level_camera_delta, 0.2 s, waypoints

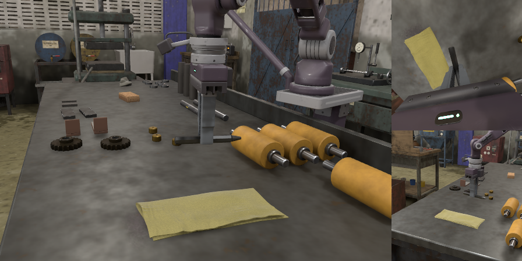R 24 194 612, 0 100 1, -18 -1 98, 14. Camera 301, 1 29 96, 100 -2 0

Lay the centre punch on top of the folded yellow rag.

R505509442499490500486
